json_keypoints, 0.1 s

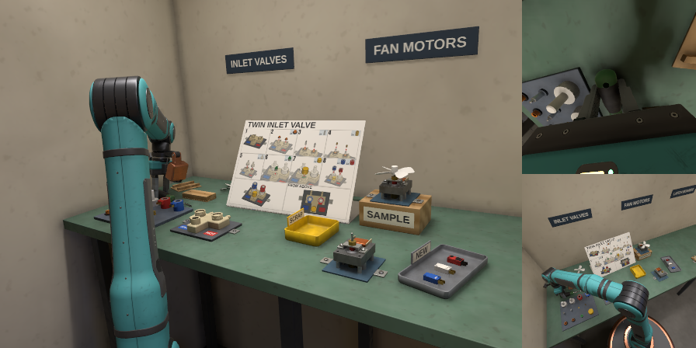R 469 492 20, -19 -2 -98, 98 3 -19, 32. Camera -300 -704 411, 72 65 -24, 66 -75 -7
{"arm": {"points": [491.6, 494.8, 138.3, 443.7, 491.2, 25.3, 494.6, 493.0, 15.5]}}

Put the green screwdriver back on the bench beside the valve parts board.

{"arm": {"points": [491.6, 492.9, 135.3, 444.9, 490.9, 22.1, 493.0, 492.7, 12.8]}}
